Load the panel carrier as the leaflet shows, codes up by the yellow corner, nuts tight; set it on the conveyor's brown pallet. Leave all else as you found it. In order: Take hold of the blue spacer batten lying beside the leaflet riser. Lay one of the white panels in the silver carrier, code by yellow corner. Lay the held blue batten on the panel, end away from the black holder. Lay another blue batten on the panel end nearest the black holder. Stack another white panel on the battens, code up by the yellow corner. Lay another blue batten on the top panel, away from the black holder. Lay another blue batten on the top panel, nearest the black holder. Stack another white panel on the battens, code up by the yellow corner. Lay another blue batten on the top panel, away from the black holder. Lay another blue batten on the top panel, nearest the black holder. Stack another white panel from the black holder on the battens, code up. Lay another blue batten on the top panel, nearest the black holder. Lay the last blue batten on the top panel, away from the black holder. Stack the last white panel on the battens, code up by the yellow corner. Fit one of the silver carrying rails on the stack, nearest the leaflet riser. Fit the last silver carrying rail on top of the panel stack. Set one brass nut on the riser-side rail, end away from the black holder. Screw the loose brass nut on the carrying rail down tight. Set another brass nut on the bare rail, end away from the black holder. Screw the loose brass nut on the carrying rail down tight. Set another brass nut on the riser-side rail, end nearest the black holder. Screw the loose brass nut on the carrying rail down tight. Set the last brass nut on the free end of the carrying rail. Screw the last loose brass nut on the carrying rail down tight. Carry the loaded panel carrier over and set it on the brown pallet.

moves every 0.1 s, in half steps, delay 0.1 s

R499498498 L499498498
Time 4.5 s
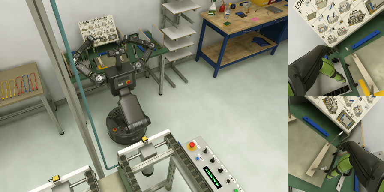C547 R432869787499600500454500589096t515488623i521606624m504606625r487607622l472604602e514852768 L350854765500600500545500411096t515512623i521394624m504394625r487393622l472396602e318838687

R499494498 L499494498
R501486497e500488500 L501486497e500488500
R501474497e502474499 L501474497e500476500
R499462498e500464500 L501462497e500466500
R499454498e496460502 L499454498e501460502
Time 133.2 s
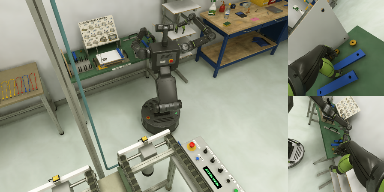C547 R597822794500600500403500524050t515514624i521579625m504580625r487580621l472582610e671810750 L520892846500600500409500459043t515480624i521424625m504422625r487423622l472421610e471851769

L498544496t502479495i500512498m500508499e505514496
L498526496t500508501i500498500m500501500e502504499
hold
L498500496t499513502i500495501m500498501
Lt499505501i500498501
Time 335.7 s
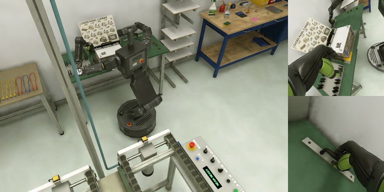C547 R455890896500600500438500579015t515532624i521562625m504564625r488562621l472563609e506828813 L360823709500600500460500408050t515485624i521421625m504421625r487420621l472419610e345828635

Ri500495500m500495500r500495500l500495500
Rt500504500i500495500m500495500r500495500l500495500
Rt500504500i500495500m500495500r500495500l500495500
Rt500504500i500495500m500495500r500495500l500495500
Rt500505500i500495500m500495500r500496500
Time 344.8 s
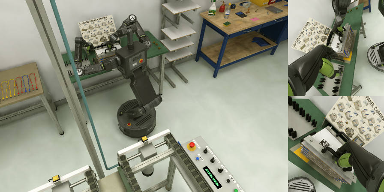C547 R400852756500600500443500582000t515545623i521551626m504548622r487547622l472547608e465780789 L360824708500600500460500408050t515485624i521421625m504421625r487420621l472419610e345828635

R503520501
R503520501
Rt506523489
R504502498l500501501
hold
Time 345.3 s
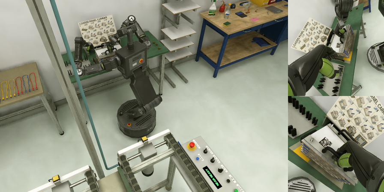C547 R400857756500600500443500582000t515545623i522551625m504548622r487547622l473547608e463782790 L360824708500600500460500408050t515485624i521421625m504421625r487420621l472419610e345828635

hold
R504494498500502500500
R504492498
R504492498501502502500i497476487
hold
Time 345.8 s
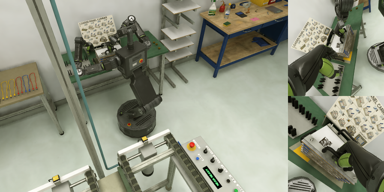C547 R401856756500600500444500583000t515545623i522551625m504548622r487547622l472548609e463781789 L360824708500600500460500408050t515485624i521421625m504421625r487420621l472419610e345828635

R502500499
R502506499
R502508499t507523489
R504508500
R504504500
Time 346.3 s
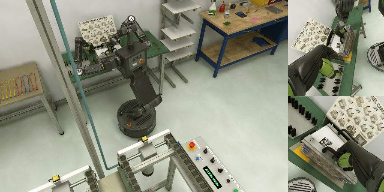C547 R400858756500600500444500583000t515545623i521551625m504548622r487547622l472548609e462782789 L360824708500600500460500408050t515485624i521421625m504421625r487420621l472419610e345828635

Rt504529484i498481491
Rr500504500l500503500
Ri498481491
Rr500499500l500499500
Rt505525486r500498500l500499500
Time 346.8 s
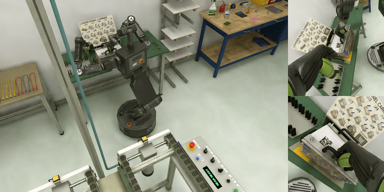C547 R400858756500600500444500583000t514548622i521552626m504549623r487550622l473551609e462782789 L360824708500600500460500408050t515485624i521421625m504421625r487420621l472419610e345828635

Rt503513493i499490496m500504501r499505501l498506501
Rt501487501i500511500m499517502r499517501l498519502
Rt501470502i500520500m499528503r499526501l499527501
Rt500468503i500523500m500522502r500526500l501521500
Ri500519499m501515500r501516499
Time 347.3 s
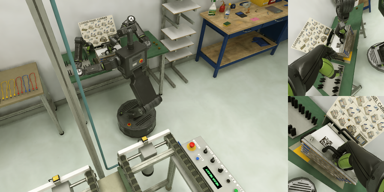C547 R400858756500600500444500583023t515530624i521566626m503570626r486568623l471571611e462782789 L360824708500600500460500408050t515485624i521421625m504421625r487420621l472419610e345828635

Ri500509499l502508499
Rl501505499
hold
hold
R502496499
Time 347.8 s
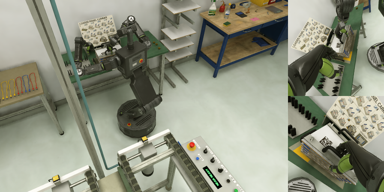C547 R400858756500600500444500583050t515514625i521579625m504579625r487580622l472582609e462782789 L360824708500600500460500408050t515485624i521421625m504421625r487420621l472419610e345828635

R502476499
R505452502
R518434508e539468499
R535428512500498500500e554466506
R559430523500496500500e577472520
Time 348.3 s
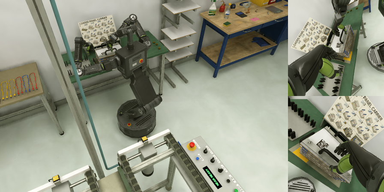C547 R404846757500600500444500583050t515514625i521579625m504579625r487580622l472582609e470776790 L360824708500600500460500408050t515485624i521421625m504421625r487420621l472419610e345828636

R581436534500496500500e598482529
R591440538500494500500e612492530
R591442538500494500500e617500526
R591444538500494500500e618508518
R591444536499494498500e618520514
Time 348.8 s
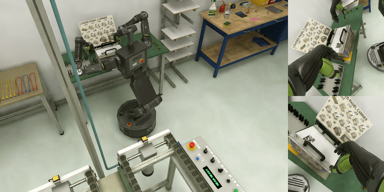C547 R427830767499600500440499580050t515514625i521579625m504579625r487580622l472582609e501775797 L360824709500600500460500408050t515485624i521421625m504421625r487420621l472419610e345828635

R593444537501492497500e619532510
R597448540502490499500e619546505
R600458543500482500500e624564501
R601472545499476498500e621582495
R602494547501478497500
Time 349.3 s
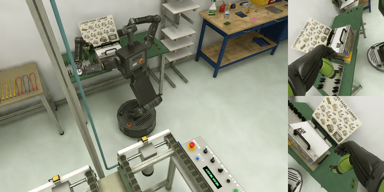C547 R452818778499600499429500570050t515514625i521579625m504579625r487580622l472582609e535790798 L360824708500600500460500408050t515485624i521421625m504421625r487420621l472419610e345828635

R598516548502482499500
R592536551502490499500
R586550551502496499500
R583556550501498497500
R583556550501498497500
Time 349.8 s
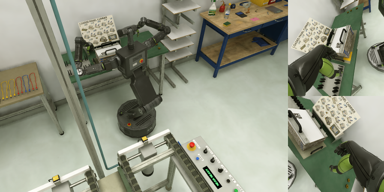C547 R477828792499600500423500563050t515514625i521579625m504579625r487580622l472582609e560820788 L360823709500600500460500408050t515485624i521421625m504421625r487420621l472419610e345828635

R583556550e551600429
R583556550502498499500e543592422
R583556550e531582422
R583556550501498497500e523568425
R583556550e514556434
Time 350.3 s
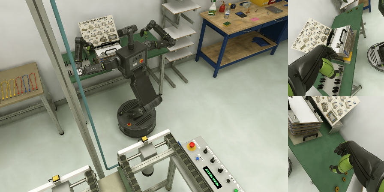C547 R499844805499600500421500562050t515514625i521579625m504579625r487580622l472582609e571844767 L360823708500600500460500408050t515485624i521421625m504421625r487420621l472419610e345828635

R583556550501498497500e510546440
R583556548501498497500e505538450
R581556549501496497500e503528460
R581556551e502522467
R581556549e499516477
